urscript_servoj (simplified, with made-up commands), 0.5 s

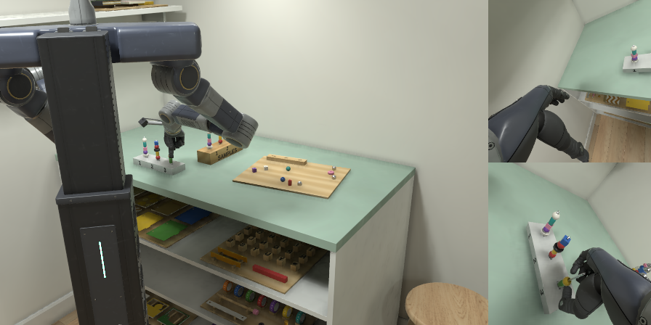R joints 51 48 -91 91 20 -62 48, 546 -180 60, 3 0 -100, 100 -2 3, 14, tips 17 26 106, 17 68 107, 6 44 74, -10 41 65, -22 39 59. L joints -44 41 52 112 -24 -98 -24, 495 182 218, 0 0 -100, -100 0 0, 96, tips 15 12 123, 21 -106 124, 4 -106 125, -13 -107 122, -28 -104 102. Torso joints 633. Base. Camera -1185 -183 683, 92 -15 -36, -17 -99 -2
right: servoj([0.8982, 0.8308, -1.5864, 1.5890, 0.3418, -1.0774, 0.8400])
right: rq_move(217)
right: set_thumb([0.017, 0.026, 0.106])
right: set_index([0.017, 0.068, 0.107])
right: set_middle([0.006, 0.044, 0.074])
right: set_ring([-0.010, 0.041, 0.065])
right: set_little([-0.022, 0.039, 0.059])
left: servoj([-0.7615, 0.7117, 0.9113, 1.9608, -0.4231, -1.7140, -0.4218])
left: rq_move(0)
left: set_thumb([0.015, 0.012, 0.123])
left: set_index([0.021, -0.106, 0.124])
left: set_middle([0.004, -0.106, 0.125])
left: set_ring([-0.013, -0.107, 0.122])
left: set_little([-0.028, -0.104, 0.102])
set_torso([0.633])
set_base([0.000, 0.000, 0.0000])

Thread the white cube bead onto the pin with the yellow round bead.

right: servoj([0.9092, 0.9476, -1.4930, 1.7217, 0.4819, -1.2297, 0.8054])
right: rq_move(221)
right: set_thumb([0.016, 0.026, 0.106])
right: set_index([0.017, 0.068, 0.108])
right: set_middle([0.006, 0.043, 0.074])
right: set_ring([-0.010, 0.040, 0.067])
right: set_little([-0.021, 0.039, 0.059])
left: servoj([-0.7628, 0.7098, 0.9123, 1.9610, -0.4221, -1.7125, -0.4208])
set_base([0.000, 0.000, 0.0001])
